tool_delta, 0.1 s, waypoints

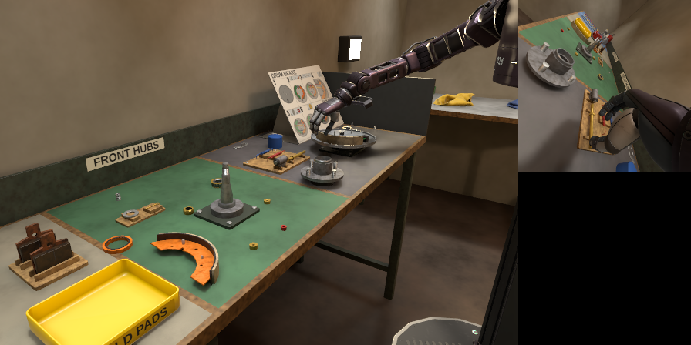R 203 307 1169, -28 96 6, -84 -21 -51, 35, tips 13 15 104, 20 63 105, 6 63 105, -8 33 56, -18 33 50. Base. Camera 412, 0 36 93, 100 0 0

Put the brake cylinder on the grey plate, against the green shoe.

R505564525496504555501t500499500i500500500m500500500r500500500l500500500 B500500500
